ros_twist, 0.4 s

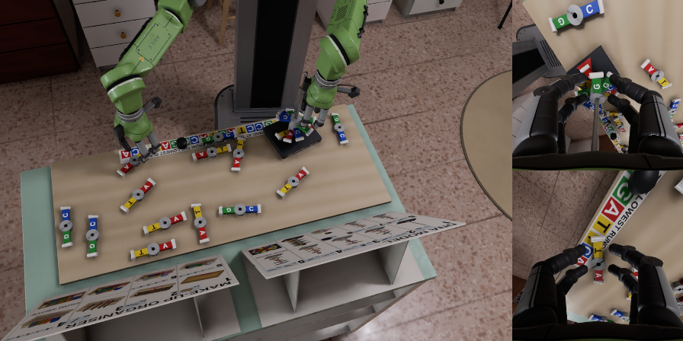R 510 -429 52, 3 -3 -100, 68 73 0, 32, tips 18 -24 146, 18 24 146, -18 24 147, -18 -24 147. L 466 27 124, -5 -8 -100, 98 -20 -3, 32, tips 18 24 147, 18 -24 147, -18 -24 147, -18 25 147. Base. Camera 1161 -223 1063, -49 9 -87, 7 100 6

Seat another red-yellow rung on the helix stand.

right_twist: {linear: {x: -0.001, y: 0.000, z: 0.001}, angular: {x: 0.00, y: 0.00, z: 0.00}}
right_gripper: {position: 0.032}
right_thumb: {thumb_x: 0.000, thumb_y: 0.000, thumb_z: 0.000}
right_index: {index_x: 0.000, index_y: 0.000, index_z: 0.000}
right_middle: {middle_x: 0.000, middle_y: 0.000, middle_z: 0.000}
right_ring: {ring_x: 0.000, ring_y: 0.000, ring_z: 0.000}
left_twist: {linear: {x: 0.171, y: 0.051, z: 0.071}, angular: {x: 0.03, y: -0.02, z: 0.46}}
left_gripper: {position: 0.032}
left_thumb: {thumb_x: 0.000, thumb_y: 0.000, thumb_z: 0.000}
left_index: {index_x: 0.000, index_y: 0.000, index_z: 0.000}
left_middle: {middle_x: 0.000, middle_y: 0.000, middle_z: 0.000}
left_ring: {ring_x: 0.000, ring_y: 0.000, ring_z: 0.000}
cmd_vel: {linear: {x: 0.000, y: 0.000}, angular: {z: 0.000}}
